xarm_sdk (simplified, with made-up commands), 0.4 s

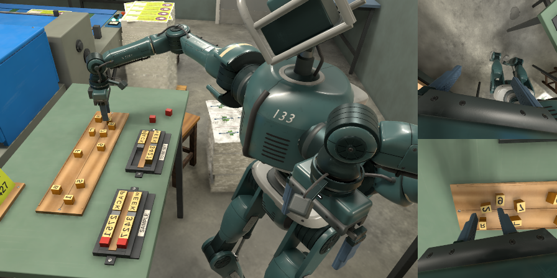R 357 -614 940, -1 0 -100, 38 93 0, 44. L 223 273 1192, 0 0 -100, 0 -100 0, 110. Base. Camera 548 459 1639, -41 -67 -62, -87 50 4
right.set_servo_cartesian([356.9, -613.6, 940.0, -179.8, -0.4, 157.9])
right.set_gripper_position(341)
left.set_servo_cartesian([223.3, 273.0, 1192.5, 179.9, -0.1, 0.1])
left.set_gripper_position(850)
base.move(0.0, 0.0, 0.0)

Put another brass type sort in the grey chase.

right.set_servo_cartesian([358.2, -618.0, 937.8, -179.6, -0.2, 156.6])
left.set_servo_cartesian([223.1, 273.1, 1192.5, 180.0, -0.1, 0.1])
base.move(-0.1, -0.2, 0.0)
